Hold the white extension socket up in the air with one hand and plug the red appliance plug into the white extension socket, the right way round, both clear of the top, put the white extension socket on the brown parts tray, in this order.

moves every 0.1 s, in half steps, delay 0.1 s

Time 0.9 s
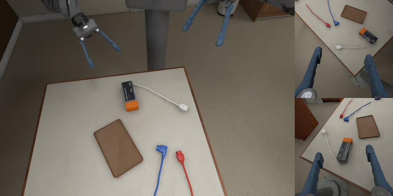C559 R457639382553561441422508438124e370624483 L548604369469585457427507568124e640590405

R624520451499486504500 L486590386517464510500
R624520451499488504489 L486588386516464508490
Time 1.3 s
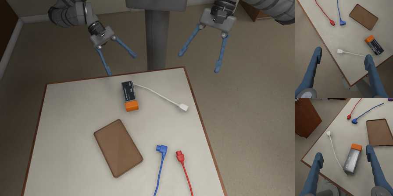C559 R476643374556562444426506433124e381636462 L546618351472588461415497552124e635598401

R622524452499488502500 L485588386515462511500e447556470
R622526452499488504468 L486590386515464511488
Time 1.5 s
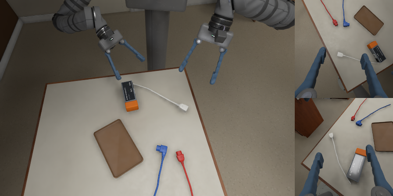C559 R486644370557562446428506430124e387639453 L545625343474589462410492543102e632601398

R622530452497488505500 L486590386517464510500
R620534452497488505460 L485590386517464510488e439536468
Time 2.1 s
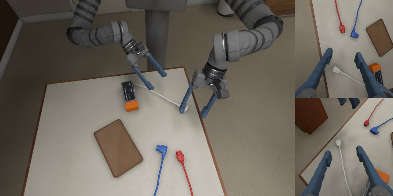C559 R514653359560564452436503424073e409645433 L541646316477592469403481514066e617611390

R605566458499488502500 L485594390515464509500e411516466
R601572459499490502493 L484594393515464509491
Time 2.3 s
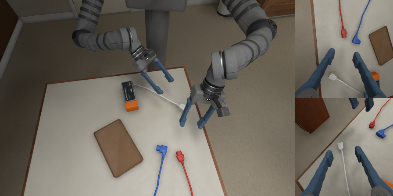C559 R523657356561564453438502421065e416646429 L540654308478593472403478504054e611612387

R593574461498490500500 L485592397513466509500
R584574465498492500500e582524490 L486588402513468509496
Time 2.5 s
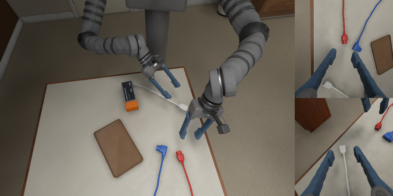C559 R531663352562564455441501420058e423648427 L539661299478594474403476494045e604613384

R568564473498494500500e569522495 L488576418510474508500
R549550482498496500500 L491558438507480504500
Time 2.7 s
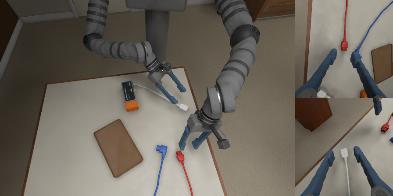C559 R537669350563564457443501418058e430649425 L538668292478595476405474485041e594614382

R530532488 L493538463503486503500
R515518492500498500497
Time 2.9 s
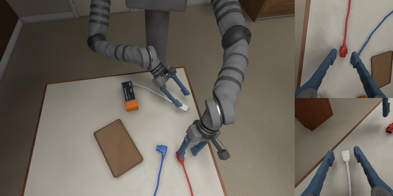C559 R541672348563565457444500417058e435651425 L538673287478595478406473479041e585613379

L498506490
R501504498500500500500
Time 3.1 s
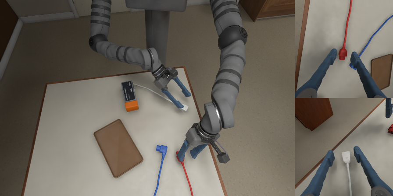C559 R543674348563564457444500417058e437651425 L537675286478595477407472477041e582612379

hold
R500500500
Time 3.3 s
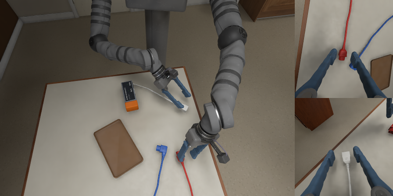C559 R543674347563565457444500417055e437651425 L537675285478595477407472477041e581612379

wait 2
R498502500 L500502500
R496518499 L496516499
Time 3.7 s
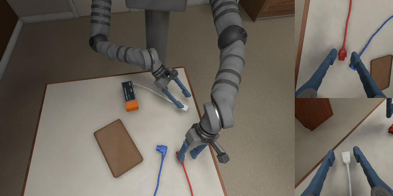C559 R543674348563564457444500417055e437651425 L537675285478595476407472477041e581612379

R496536499500500500496 L489534498
R495550497 L485548499
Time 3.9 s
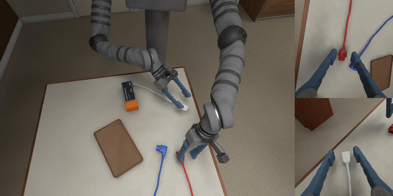C559 R543675347563564457444500417055e437651425 L537676285478595476407472477041e581613379

R498554499500500500491 L483552498
R498550499 L485548498
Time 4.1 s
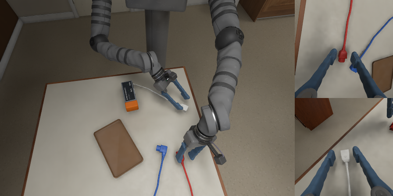C559 R542679347563564457444500417046e437653426 L536680285478595477407472477041e579613379

R498544500 L489542498
R498530500 L492530500
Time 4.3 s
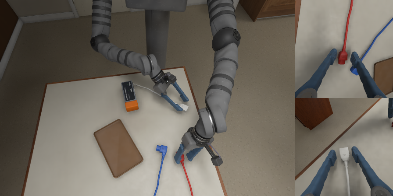C559 R542683347563564457444500417046e437654428 L535683285478595477407472477041e576614379

hold
hold
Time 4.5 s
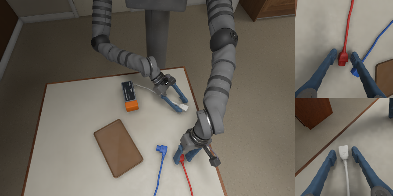C559 R542686347563564457444500417046e438655429 L534686285478595477407472477041e574615379

R500502500500500500460 L498502499500500500460
R500500500500500500460
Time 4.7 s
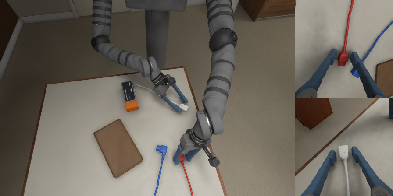C559 R542686347563564457444500417046e438655429 L534686285478595476407472477041e574615379

R500500500500500500460
hold
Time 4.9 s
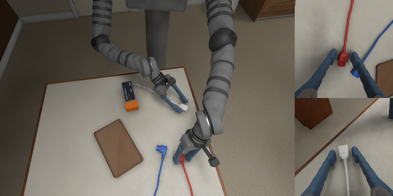C559 R542686347563564457444500417046e438655429 L534686285478595477407472477041e573615379

R500500500500500500460
hold
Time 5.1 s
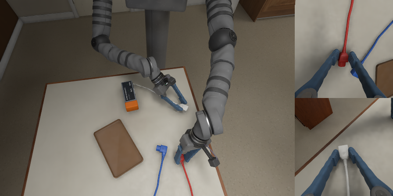C559 R542686347563564457444500417026e438655429 L534686285478595477407472477028e573615379

hold
hold
R500486500 L500486502
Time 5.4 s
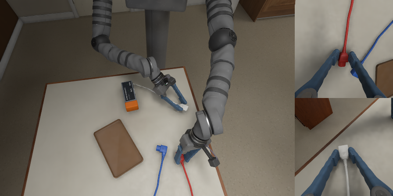C559 R542686347563564457444500417026e438655429 L534686285478595477407472477027e573615379

R495468497 L499468502500498500500
R484440494 L492440508500496500500
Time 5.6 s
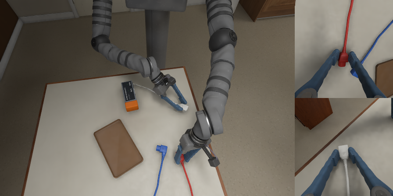C559 R542685347563564457444500417026e438655429 L534686285478595476407472477027e573615379

R469418489500502500500 L479420515500492500500e542476494
R446404482 L465404525500486500500e542472494
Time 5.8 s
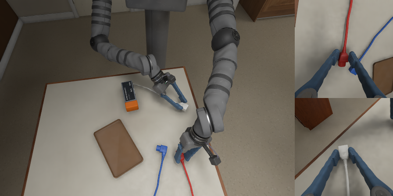C559 R541681347563564457444500417026e437654428 L533681285478595476407472475027e576615379

R426398477500504500500 L451400535502480500500e537462491
R406404469 L439404544502474500500e525460492
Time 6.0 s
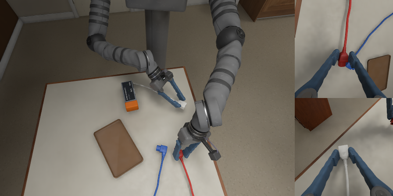C559 R537673345563564456443500418026e434651426 L531673287479594475408472472027e580613379

R393414467500504500500 L432416550502470500500e512462491
R384428463500504500500 L425428553502468500500e502460491
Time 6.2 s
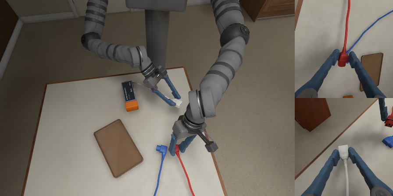C559 R529665343562564455442500418026e428647424 L526666290481595473410472465027e582610378

R377440460502506500500 L419440557502466500500e489462490
R372452457500506500500 L416452560502464501500e479458489
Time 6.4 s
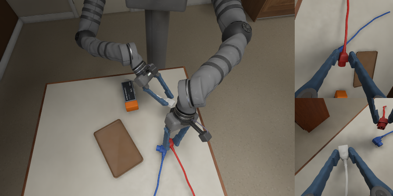C559 R520660340562564455441500419026e422644423 L520660294484595472414472458027e583607378

R368460456500506500500 L414462560500464500500e469460489
R366470457500506500500 L412472563500462500500e461458491
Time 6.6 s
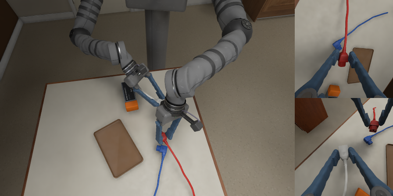C559 R510656337561564454440500420026e417641424 L513656299486595471418472449027e582604377

R366476457500506500500 L414478562500464500500e451460492
R373482459500506500500 L419484557502466500500e449458492
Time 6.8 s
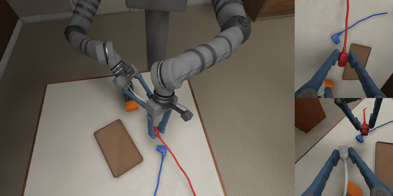C559 R500654333560564453439500421026e411638425 L506654304489594469424472441027e579601376

R386488462500506500500 L428490551502470501500e447466494
R410494470 L444494540502474500500
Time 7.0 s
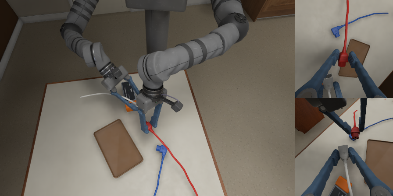C559 R490652330560564452437500422026e406636426 L500653308492595468430472434027e575598375

R435498479500504500500 L458496531500480500500
R457498486 L472498521500488500500
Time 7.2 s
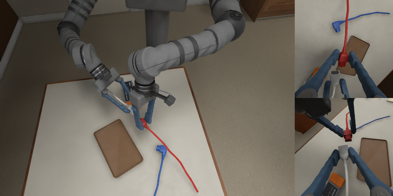C559 R482652327559564451436500423026e403634428 L495652312495595468435473429027e571595375

R471500491500502502500 L481498513500492500500
hold
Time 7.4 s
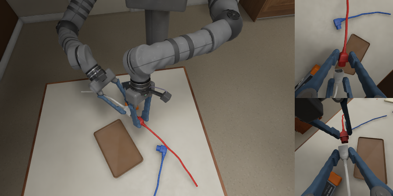C559 R479652326559564451436500423026e402634428 L493652313496595468437473427027e569595375

hold
R498500499
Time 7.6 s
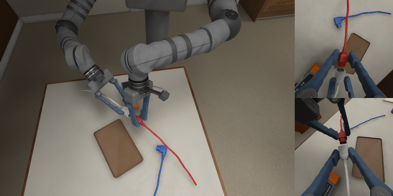C559 R478652326559564451436500423026e401633428 L492652314496595468438473427027e568594375

hold
hold
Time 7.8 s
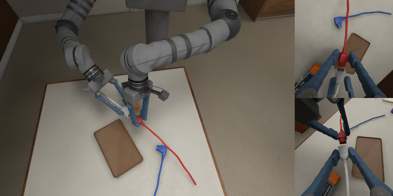C559 R478652326558565451436500423026e401633428 L492652314496595468438473426027e568594375

hold
hold
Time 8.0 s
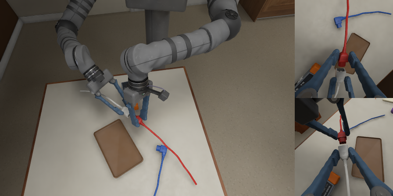C559 R478652326558565451436500423026e401633428 L492652314496595468438473426027e568594375

hold
hold
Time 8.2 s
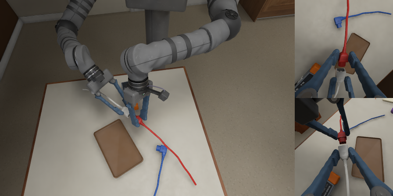C559 R478652326558565451436500423026e401633428 L492652314496595468438473426027e568594375

hold
hold
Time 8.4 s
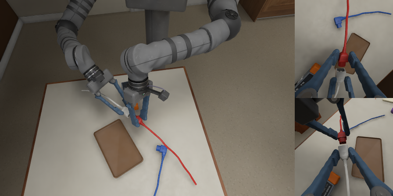C559 R478652326558565451436500423026e401633428 L492652314496595468438473426027e568594375

hold
hold
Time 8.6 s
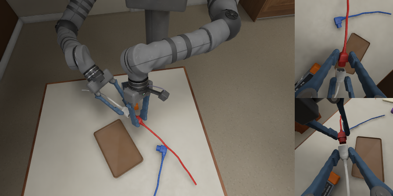C559 R478652326558565451436500423026e401633428 L492652314496595468438473426027e568594375

hold
hold
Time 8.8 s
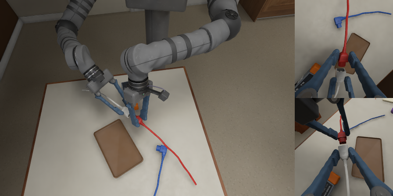C559 R478652326558565451436500423026e401633428 L492652314496595468438473426027e568594375

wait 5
L493500506497500503500
L488502511493500506500e516502500
L483502516492500508500e516498498
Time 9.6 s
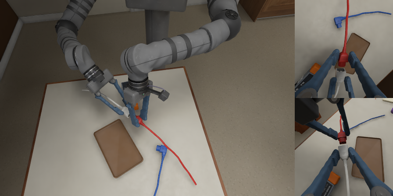C559 R478652326558565451436500423026e401633428 L492652314496595468438472426027e568594375

L482502519e510492500
L480500517
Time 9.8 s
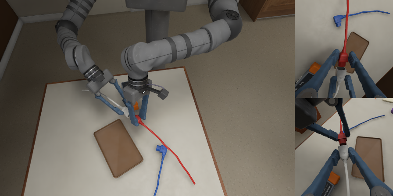C559 R478652326558564451436500423026e401633428 L491652315494594466439469427027e569595375

L478500518
L480500517
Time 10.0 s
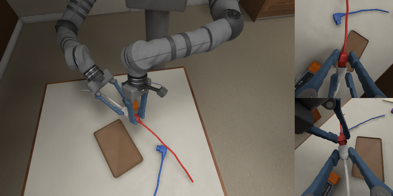C559 R478652326558564451436500423026e401633428 L489652316493593464439468428027e570594375

L480500517500500500512
hold
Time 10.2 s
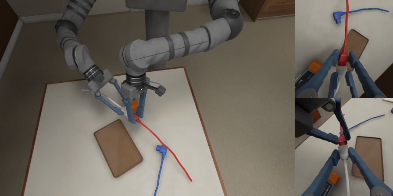C559 R477652326558565451436500423026e401633428 L488652317493593464440467427027e569594375

hold
hold
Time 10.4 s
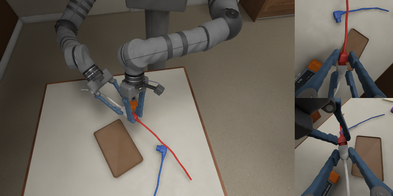C559 R477652326558565451436500423026e401633429 L487652318494593464440467427027e568593375

L497500503
hold
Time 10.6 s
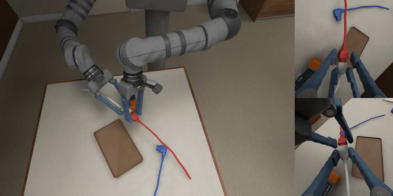C559 R478652326558565451436500423026e401633428 L486652319493593464439468427039e567593375

hold
L502502500505500497500
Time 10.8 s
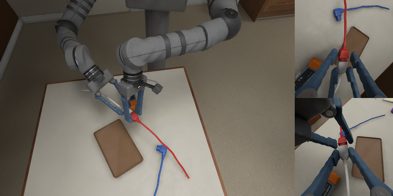C559 R478652326558565451436500423026e401633428 L486652319493593464439467427039e567594375

L503502497510500491500
L505504495520500483500
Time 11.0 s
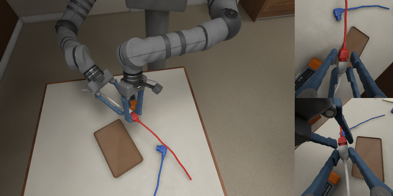C559 R478652326558565451436500423026e401633428 L486652319493593465439468427039e567594375

L505504495527498477500
L507504494531498474500
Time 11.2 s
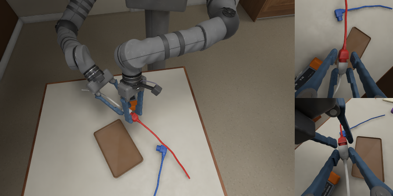C559 R478652326558565451436500423026e401633428 L486653319496595468438473426039e564592375

L507504494531498474500
R500500500500500498500 L505502495525498477500
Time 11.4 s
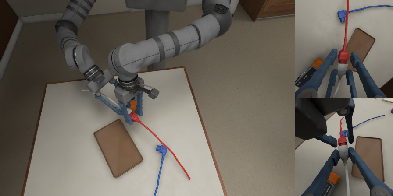C559 R478652326558565451436500423026e401633428 L487653318503597477437484424039e557590376

L503500497519500483500
hold
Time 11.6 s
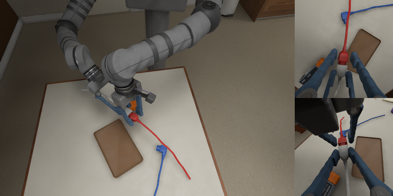C559 R478652326558565451436500423026e401633428 L487654318510598485437494423039e548588378

hold
hold
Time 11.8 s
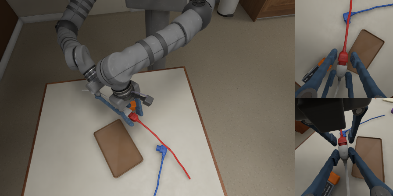C559 R478652326559564451436500423026e401633429 L488654318513599489436500423039e542587380

L500500500500500498461
hold
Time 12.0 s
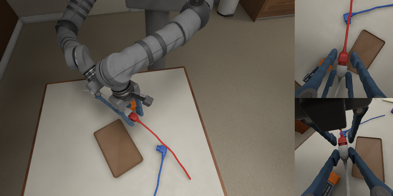C559 R478652326559564451436500423026e401633429 L488654318514598489436500423039e541587380

hold
hold
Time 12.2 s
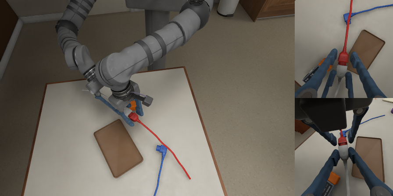C559 R478652326559564451436500423026e401633429 L488654318514598489436501423039e541587380

hold
hold
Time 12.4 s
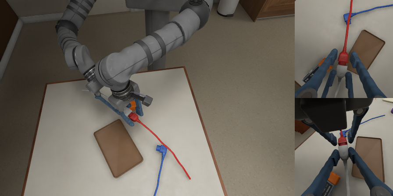C559 R478652326559564451436500423026e401633429 L488654318514598489436501423030e541587380

L498500500
L493498506
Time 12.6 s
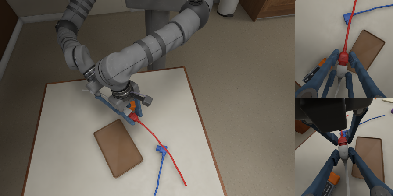C559 R478652326559564451436500423026e401633429 L488654318514598489436501423027e541587380

L486498512
L480496517
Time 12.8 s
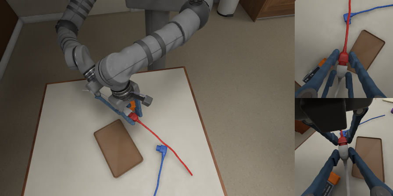C559 R478652326559564451436500423026e401633429 L488654318514598489436501423027e540587380

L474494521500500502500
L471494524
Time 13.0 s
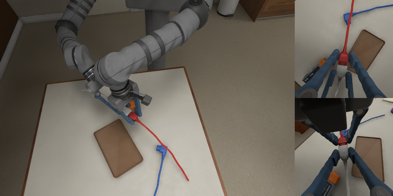C559 R477652326559564451436500424026e401633429 L487654318515598489437501423027e540587381

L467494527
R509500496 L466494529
